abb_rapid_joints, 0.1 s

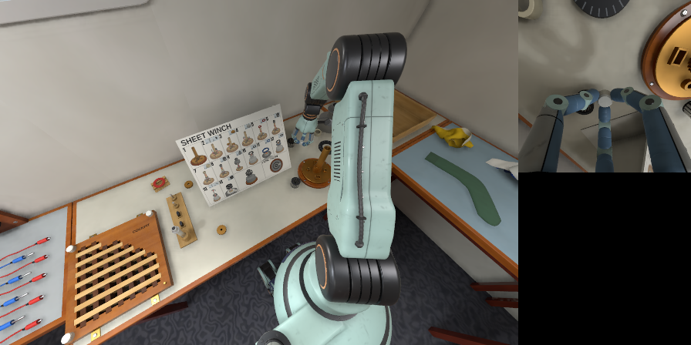R joints 32 39 89 7 45 -162, 457 -297 68, 1 1 -100, -58 81 0, 18, tips 0 -17 146, 16 9 146, -14 8 146. Torso joints 276. Base. Camera 34 176 693, 48 -27 -83, -48 -88 0
MoveAbsJ [32.2,38.9,89.3,6.6,45.1,-162.2], vmax, fine, tool0;
g_MoveTo 18.0;
Set_thumb [0.0,-17.2,146.3];
Set_index [15.5,8.8,146.4];
Set_middle [-13.9,7.9,146.2];
Set_torso [275.6];
Set_base [0.0,0.0,0.0];

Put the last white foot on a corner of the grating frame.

MoveAbsJ [32.2,36.2,92.3,6.6,44.7,-162.8], vmax, fine, tool0;
g_MoveTo 2.9;
Set_thumb [0.0,-13.2,144.3];
Set_index [10.6,6.5,144.4];
Set_middle [-8.6,5.2,143.5];
Set_base [0.0,0.1,0.0];
